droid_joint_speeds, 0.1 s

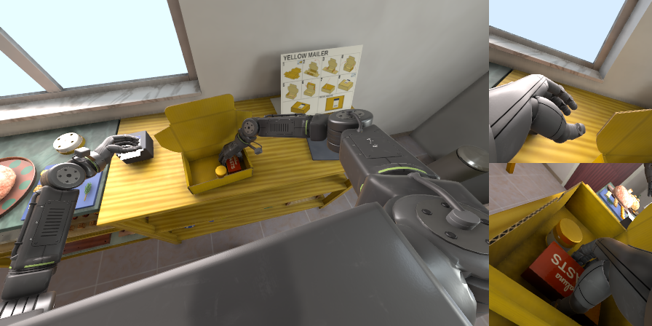R joints 66 34 -96 78 109 -44 -63, 501 -80 23, 0 0 -100, -2 100 0, 60, tips 12 2 105, 18 75 106, 3 75 105, -11 75 102, -22 75 91. L joints 12 43 -9 100 75 -40 40, 566 234 188, 22 -85 -47, -97 -25 0, 22, tips 13 -22 105, 18 -57 105, 3 -57 105, -11 -57 102, -23 -59 92. Torso joints 796. Base. Head -17 58. Camera 120 -19 632, 50 -15 -85, -29 -96 0

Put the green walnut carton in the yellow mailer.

[0.00, 0.00, 0.00, 0.00, 0.00, 0.00, 0.00, 0.20, 0.000, 0.000, 0.000, 0.000, 0.000, 0.000, 0.000, 0.000, 0.000, 0.000, 0.000, 0.000, 0.000, 0.000, 0.000, 0.00, 0.00, 0.00, 0.00, 0.00, 0.00, 0.00, 0.72, 0.000, 0.000, 0.000, 0.000, 0.000, 0.000, 0.000, 0.000, 0.000, 0.000, 0.000, 0.000, 0.000, 0.000, 0.000, 0.000, 0.000, 0.000, 0.00, 0.00, 0.00]
